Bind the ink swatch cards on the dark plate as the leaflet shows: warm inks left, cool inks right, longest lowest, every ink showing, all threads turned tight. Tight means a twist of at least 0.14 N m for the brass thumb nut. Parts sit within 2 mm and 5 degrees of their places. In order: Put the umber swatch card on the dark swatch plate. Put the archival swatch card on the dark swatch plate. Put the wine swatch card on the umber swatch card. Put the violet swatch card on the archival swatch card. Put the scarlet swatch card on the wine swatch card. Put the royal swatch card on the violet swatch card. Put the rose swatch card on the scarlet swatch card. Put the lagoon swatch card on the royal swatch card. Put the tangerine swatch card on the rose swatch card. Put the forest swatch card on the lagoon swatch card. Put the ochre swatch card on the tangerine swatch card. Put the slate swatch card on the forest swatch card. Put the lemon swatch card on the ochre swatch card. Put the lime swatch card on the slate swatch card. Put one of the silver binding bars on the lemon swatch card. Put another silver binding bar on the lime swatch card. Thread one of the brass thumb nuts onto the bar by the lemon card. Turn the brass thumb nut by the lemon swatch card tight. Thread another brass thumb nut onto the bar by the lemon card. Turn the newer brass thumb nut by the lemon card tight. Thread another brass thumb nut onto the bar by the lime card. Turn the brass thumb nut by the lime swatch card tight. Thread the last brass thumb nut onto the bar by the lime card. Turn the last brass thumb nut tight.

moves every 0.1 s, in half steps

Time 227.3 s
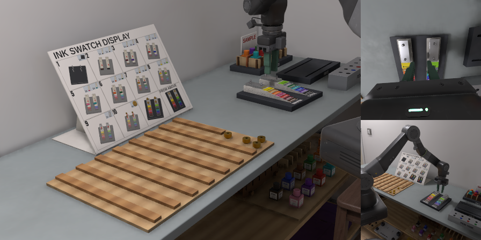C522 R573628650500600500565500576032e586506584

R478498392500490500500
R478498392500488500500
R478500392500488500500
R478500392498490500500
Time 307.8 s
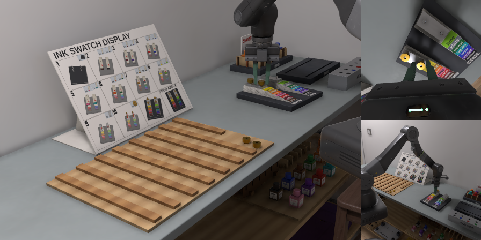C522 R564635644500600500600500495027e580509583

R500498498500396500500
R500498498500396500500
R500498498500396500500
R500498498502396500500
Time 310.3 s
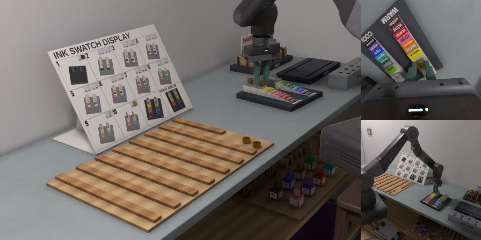C522 R564635644500600500405500470021e580509583

hold
hold
R500500500500524500500
R500500500500566500500
R500500500500594500500
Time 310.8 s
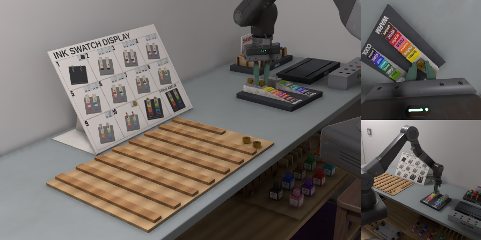C522 R564635644500600500400500501021e580509583

R502500500500602500500
R502500498500604500500
R502500498500606500500
R500500498500604500500
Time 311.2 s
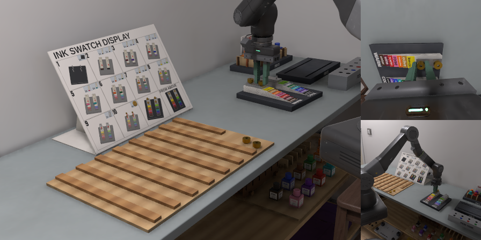C522 R564635644500600500423500564021e580509583

R502500498500604500500
R502500498500604500500
R502500498500604500500
R502500498500604500500
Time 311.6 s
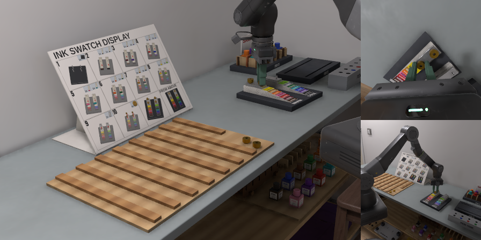C522 R564635644500600500500500600021e580509583

R502502498500604500500
R502502498500604500500
R502502498500604500500
R502502498500604500500
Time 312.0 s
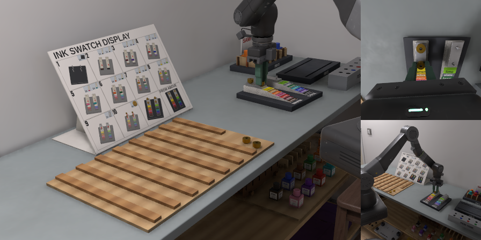C522 R564635644500600500570500571021e580509583

R502502498500604500500
R502502498500604500500
R502502498500604500500
R500502498500604500500
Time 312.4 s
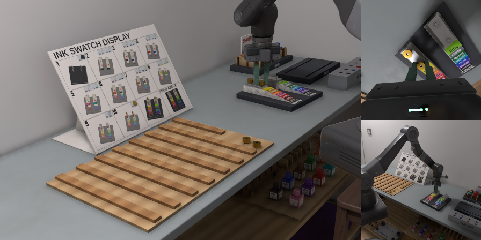C522 R564635644500600500600500501021e580509583

R500502498500604500500
R500502498500604500500
R502502498500604500500
R502502498500604500500
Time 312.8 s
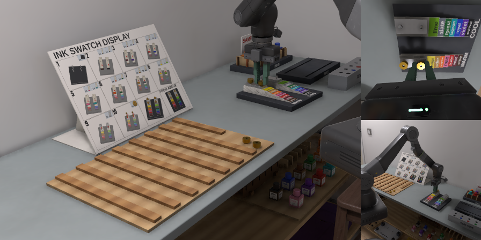C522 R564635644500600500572500431021e580509583

R500502498500604500500
R500502498500604500500
R500504498500604502500
R500504498500606502500
